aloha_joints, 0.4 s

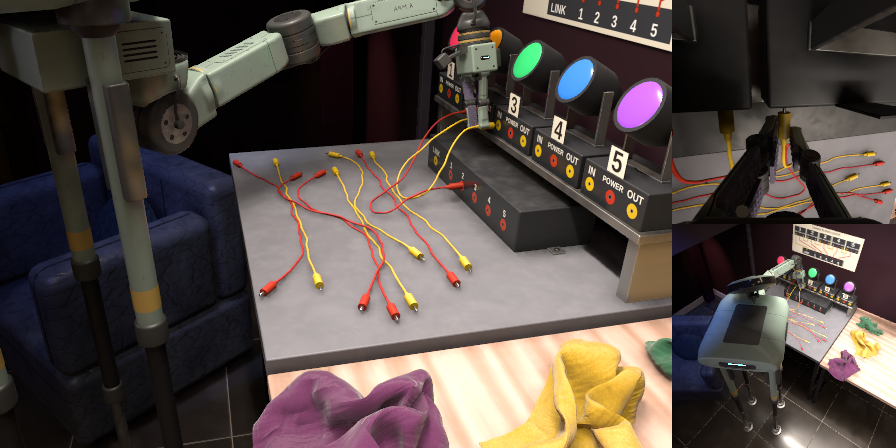R joints -14 104 82 63 -111 -93 -24, 805 -263 157, -6 -26 -96, -47 -84 26, 12. Torso joints 618. Base. Camera -224 -979 516, 60 67 -44, 75 -66 0
[-0.244, 1.813, 1.436, 1.099, -1.942, -1.627, -0.419, 0.10, 0.618, 0.000, 0.000, 0.000]

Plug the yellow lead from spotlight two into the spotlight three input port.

[-0.211, 1.810, 1.440, 1.046, -1.927, -1.628, -0.396, 0.00, 0.618, 0.000, 0.000, 0.000]
